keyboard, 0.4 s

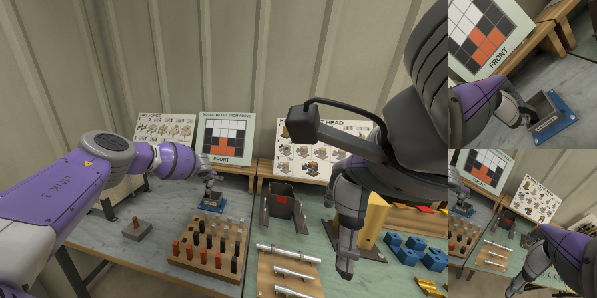R 163 179 162, 0 100 0, 49 0 87, 96, tips 15 -12 123, 21 106 124, 4 106 125, -13 107 122. L -71 430 608, -15 98 11, -26 6 -96, 9, tips 16 -30 124, 15 -63 125, 7 -44 65, -10 -41 59. Base. Camera 1281, 0 34 94, 100 0 0

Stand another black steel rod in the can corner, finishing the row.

L> a3 r15 s70 k1 l4 z3 thumb 0 1 0 index -1 -1 0 middle -1 0 5 ring 0 1 4
